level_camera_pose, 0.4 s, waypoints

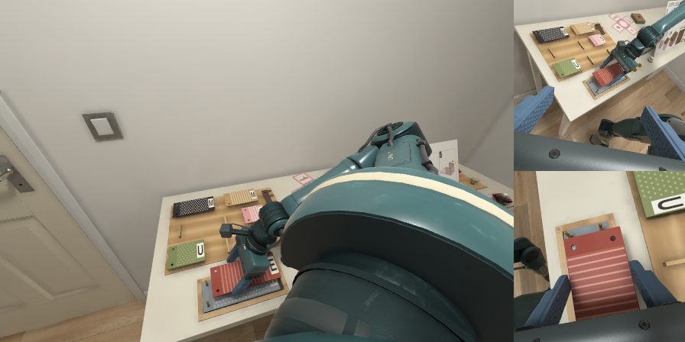R -59 520 270, -48 87 -13, -27 0 96, 75. L -280 233 66, 46 61 65, 87 -14 -48, 110. Base. Camera 570, 0 57 82, 100 0 0
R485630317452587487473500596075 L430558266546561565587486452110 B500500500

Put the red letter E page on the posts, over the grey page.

R485630314452587486473500596067
